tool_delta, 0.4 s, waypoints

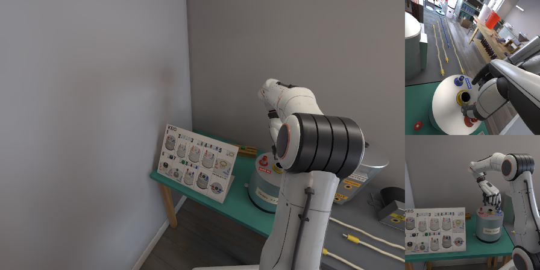R 347 512 486, 5 100 2, 32 0 -95, 47, tips 21 19 176, 22 113 178, 9 62 106, -14 57 94, -30 55 85. Base. Camera 787, 0 61 79, 100 0 0

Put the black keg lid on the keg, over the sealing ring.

R500486539505495500501t500500500m500500500r500500499l500501499 B500500500
